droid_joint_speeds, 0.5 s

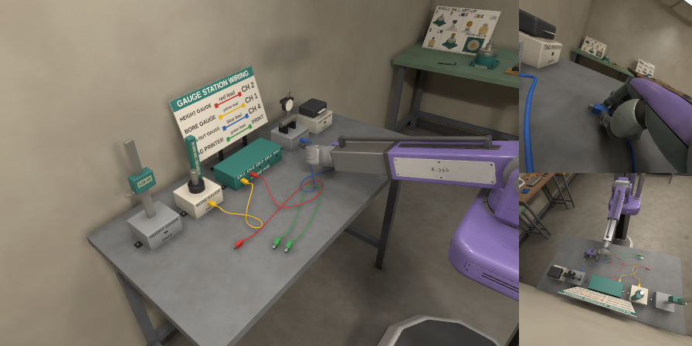R joints 2 71 180 -66 -79 125, 701 -215 859, 21 -46 -86, -24 -88 41, 4, tips 17 53 116, 22 72 124, 4 71 125, -8 25 75, -19 28 73. Torso joints 700. Base. Camera 63 926 1720, 56 -59 -58, -76 -65 -6

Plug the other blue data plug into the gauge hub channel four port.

[-0.01, 0.10, -0.038, 0.07, -0.02, -0.04, 1.00, -0.001, -0.013, 0.010, 0.000, 0.000, 0.000, 0.000, 0.000, 0.000, 0.000, 0.000, 0.000, 0.000, 0.000, 0.000, 0.000, 0.000, 0.000, 0.000]
